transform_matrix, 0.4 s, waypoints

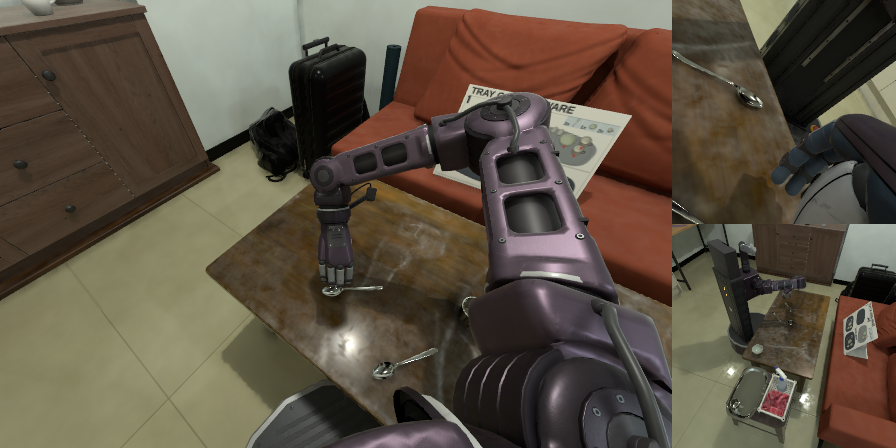R 366 -157 104, 0 0 -100, -95 32 0, 32, tips 13 17 104, 18 61 105, 3 62 105, -10 62 102, -24 64 92. Base. Head -24 49. Camera 122 -33 566, 60 -27 -75, -41 -91 0
matrix: -0.320 -0.947 0.001 0.366 -0.947 0.320 -0.001 -0.157 0.000 -0.002 -1.000 0.104; gripper: 0.032; thumb: 0.013 0.017 0.104; index: 0.018 0.061 0.105; middle: 0.003 0.062 0.105; ring: -0.010 0.062 0.102; little: -0.024 0.064 0.092
base: 0.000 0.000 0.000
head: -0.420 0.851

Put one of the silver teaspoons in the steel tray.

matrix: -0.329 -0.944 0.003 0.367 -0.944 0.329 -0.003 -0.167 0.002 -0.004 -1.000 0.009; index: 0.018 0.060 0.105; middle: 0.003 0.061 0.105; little: -0.023 0.064 0.092
